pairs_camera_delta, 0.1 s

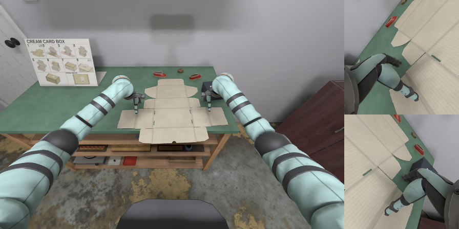R 199 -56 719, 1 77 63, -4 -63 77, 81, tips 13 -10 103, 18 89 104, 3 90 105. L -194 -44 712, 1 77 64, 3 64 -77, 81, tips 13 10 103, 18 -89 104, 3 -89 105. Base. Head 1 44. Camera 1390, 0 -65 -76

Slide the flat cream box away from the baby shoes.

R: position x=-1 y=+13 z=+21 rotation rx=+0.6 ry=+0.0 rz=+0.0 index index_x=+0 index_y=+0 index_z=+0 | L: position x=-2 y=+15 z=+19 rotation rx=+0.0 ry=-0.2 rz=+0.2 | base forward=+0 left=+0 turn_left=+0.0
